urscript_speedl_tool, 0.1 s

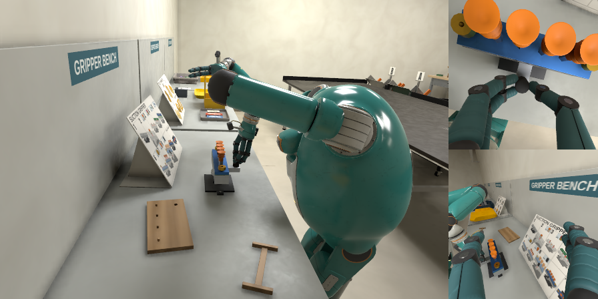R -68 157 1318, -41 13 -90, -91 -3 41, 126, tips 0 -75 146, 12 74 147, -12 74 147. L 70 426 1059, -26 97 -3, -28 -5 96, 16, tips 0 17 145, 12 -16 146, -12 -16 146. Base. Camera 536, 2 35 94, 100 -5 0

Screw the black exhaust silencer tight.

speedl(in_tool([0.000, 0.000, 0.000, 0.00, 0.00, 0.00]), a=5) # right
rq_move(0) # right
set_thumb([0.000, 0.000, 0.000]) # right
set_index([0.000, 0.000, 0.000]) # right
set_middle([0.000, 0.000, 0.000]) # right
speedl(in_tool([-0.003, 0.002, -0.009, -0.04, 0.01, 2.00]), a=5) # left
rq_move(253) # left
set_thumb([0.000, 0.000, 0.000]) # left
set_index([0.000, 0.000, 0.000]) # left
set_middle([0.000, 0.000, 0.000]) # left
set_base([0.000, 0.000, 0.00])
